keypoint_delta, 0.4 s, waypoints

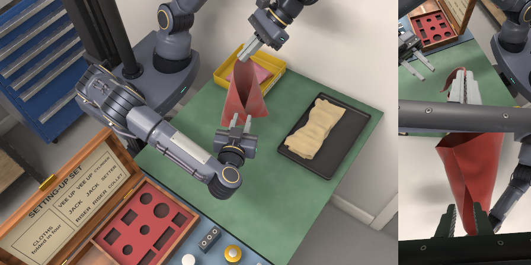R 35 830 590, 25 18 95, -97 0 25, 27. L 46 699 704, -68 68 -26, -37 -1 93, 2. Camera 1091, -9 83 55, 99 10 0

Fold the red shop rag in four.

R511492513 L500500500502500496498500504
